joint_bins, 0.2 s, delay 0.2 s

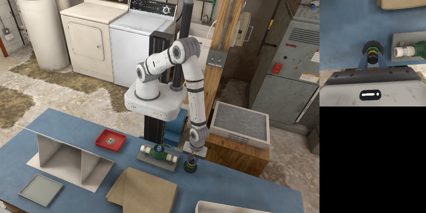R joints -52 43 113 0 23 51, 363 384 80, 1 1 -100, 0 -100 -1, 27. Torso joints 611. Base. Camera 1064 395 1013, -73 -22 -65, -35 94 7

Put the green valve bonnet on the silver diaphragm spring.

134 107 140 128 137 122 0 128 128 128 128
